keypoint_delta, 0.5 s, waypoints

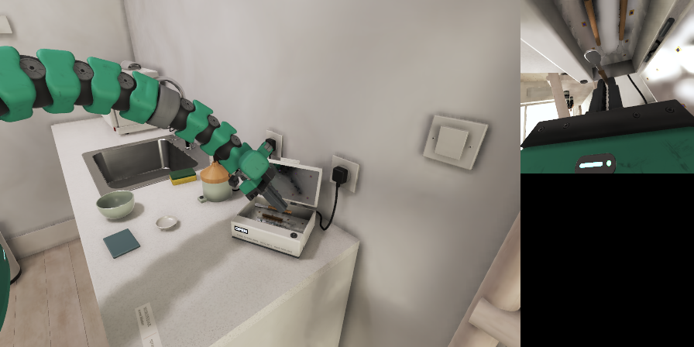R 55 407 609, 66 72 -22, 36 -4 93, 6. Camera 509, 0 45 89, 100 1 0

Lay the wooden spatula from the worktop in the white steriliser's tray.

R509510511497503503494503492
